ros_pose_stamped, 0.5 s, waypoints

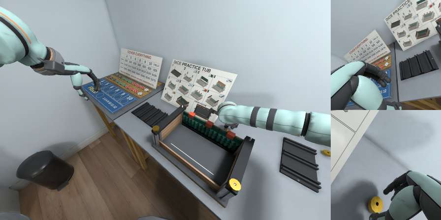R 597 -230 31, 0 0 -100, 57 -82 0, 28, tips 13 11 105, 13 67 105, 5 37 62. L 430 332 322, 0 0 -100, -100 0 0, 40, tips 13 -13 105, 20 -65 106, 6 -66 106. Base. Camera 168 19 519, 73 17 -67, 20 -98 -3
right_pose: {position: {x: 0.5973, y: -0.2295, z: 0.0315}, orientation: {x: 0.955, y: 0.297, z: 0.000, w: 0.002}}
right_gripper: {position: 0.0279}
right_thumb: {thumb_x: 0.0126, thumb_y: 0.0114, thumb_z: 0.1045}
right_index: {index_x: 0.0128, index_y: 0.0672, index_z: 0.1054}
right_middle: {middle_x: 0.0048, middle_y: 0.0367, middle_z: 0.0623}
left_pose: {position: {x: 0.4298, y: 0.3318, z: 0.3222}, orientation: {x: 0.706, y: -0.708, z: 0.001, w: 0.001}}
left_gripper: {position: 0.0403}
left_thumb: {thumb_x: 0.0128, thumb_y: -0.0128, thumb_z: 0.1048}
left_index: {index_x: 0.0197, index_y: -0.0654, index_z: 0.1056}
left_middle: {middle_x: 0.0057, middle_y: -0.0661, middle_z: 0.1057}
base: {forward: 0.0000, left: 0.0000, turn_left: 0.000}

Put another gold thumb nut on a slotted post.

right_pose: {position: {x: 0.5982, y: -0.2307, z: 0.0155}, orientation: {x: 0.955, y: 0.297, z: 0.000, w: 0.002}}
right_gripper: {position: 0.0233}
right_thumb: {thumb_x: 0.0127, thumb_y: 0.0153, thumb_z: 0.1046}
right_index: {index_x: 0.0128, index_y: 0.0631, index_z: 0.1054}
right_middle: {middle_x: 0.0048, middle_y: 0.0367, middle_z: 0.0624}
left_pose: {position: {x: 0.4298, y: 0.3316, z: 0.3222}, orientation: {x: 0.706, y: -0.708, z: 0.001, w: 0.001}}
left_gripper: {position: 0.0406}
left_thumb: {thumb_x: 0.0129, thumb_y: -0.0126, thumb_z: 0.1048}
left_index: {index_x: 0.0197, index_y: -0.0655, index_z: 0.1055}
base: {forward: 0.0000, left: -0.0001, turn_left: 0.000}
